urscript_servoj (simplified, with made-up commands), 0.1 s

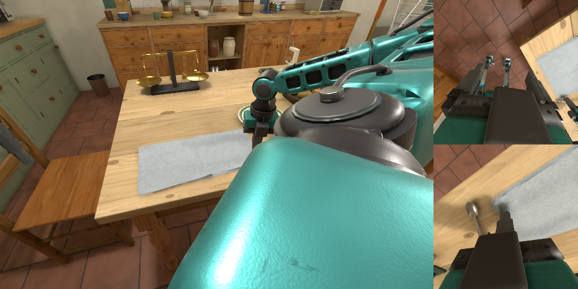R joints 67 119 -94 120 87 -64 -115, 193 -517 44, 0 -1 -100, 90 44 0, 0. L joints 103 5 -86 76 102 -98 73, 451 -42 242, 0 0 -100, 0 -100 0, 94. Torso joints 135. Camera 82 -72 447, 37 -65 -67, -87 -50 0
right: servoj([1.1681, 2.0800, -1.6357, 2.0959, 1.5233, -1.1117, -2.0097])
right: rq_move(255)
left: servoj([1.8041, 0.0787, -1.4981, 1.3249, 1.7764, -1.7136, 1.2714])
left: rq_move(0)
set_torso([0.135])

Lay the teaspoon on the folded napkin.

right: servoj([1.1676, 2.0344, -1.6791, 2.0923, 1.4867, -1.0656, -1.9702])
right: rq_move(254)
left: servoj([1.8032, 0.0794, -1.4984, 1.3253, 1.7761, -1.7129, 1.2712])
